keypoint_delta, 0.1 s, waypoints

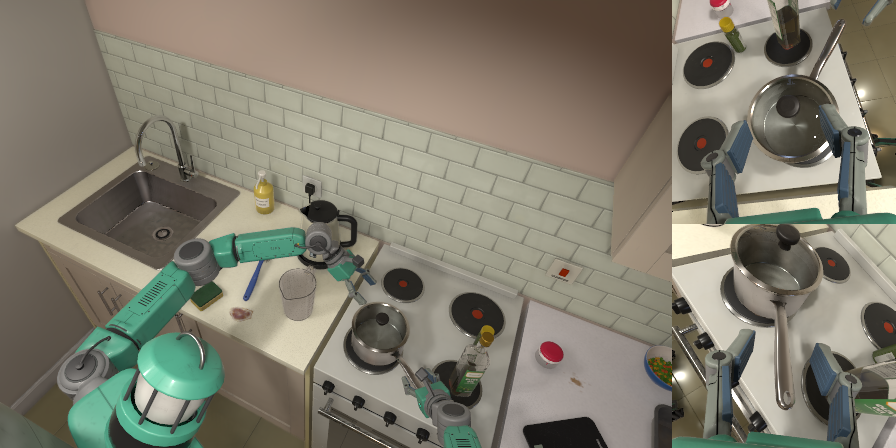R 271 1096 525, -16 60 78, 95 -14 30, 55. L 139 1018 746, 67 68 -31, -42 0 -91, 65. Base. Camera 1265, 3 71 71, 100 -5 0

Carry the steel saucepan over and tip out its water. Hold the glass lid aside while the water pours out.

R500501501 L500500500500499499501500498 B500500500
